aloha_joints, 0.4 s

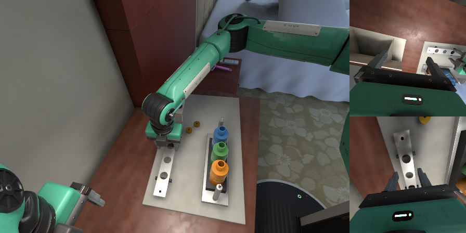R joints 87 23 -97 88 -93 82 -28, 618 -59 855, -1 0 -100, -100 -7 1, 54. L joints 96 40 -80 84 93 -104 45, 663 253 1062, 0 0 -100, 0 -100 0, 110. Torso joints 586. Camera 472 227 1414, 22 -59 -78, -96 -26 -7
[1.677, 0.692, -1.402, 1.460, 1.625, -1.813, 0.782, 1.00, 1.515, 0.395, -1.697, 1.538, -1.616, 1.423, -0.493, 0.49, 0.586]

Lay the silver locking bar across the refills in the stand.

[1.677, 0.692, -1.402, 1.460, 1.625, -1.813, 0.782, 1.00, 1.491, 0.393, -1.709, 1.531, -1.638, 1.400, -0.495, 0.49, 0.586]
